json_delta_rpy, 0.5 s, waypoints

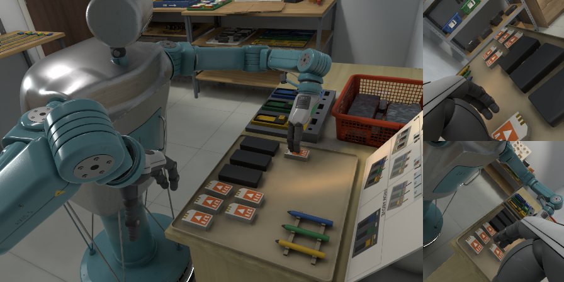R 449 -311 951, 0 -1 -100, -11 99 -1, 96, tips 15 -12 123, 21 106 124, 4 106 125. L 585 167 803, 1 0 -100, 0 100 0, 46, tips 15 -16 125, 21 -77 125, 4 -77 126. Base. Camera 734 -608 1317, -40 74 -54, 90 42 -9

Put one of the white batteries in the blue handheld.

{"right": {"position": {"x": 0.0, "y": -0.1, "z": 0.0}, "thumb": {"thumb_x": -0.1, "thumb_y": 0.1, "thumb_z": 0.0}, "index": {"index_x": 0.0, "index_y": -0.1, "index_z": 0.0}}, "left": {"position": {"x": 0.0, "y": 1.4, "z": -22.5}, "rotation": {"roll": 0.3, "pitch": 0.5, "yaw": -1.3}, "thumb": {"thumb_x": 0.0, "thumb_y": -1.5, "thumb_z": 0.0}, "index": {"index_x": 0.0, "index_y": 0.3, "index_z": 0.5}, "middle": {"middle_x": 0.0, "middle_y": 2.0, "middle_z": 0.0}}, "base": {"forward": 0.0, "left": -0.2, "turn_left": 0.0}}
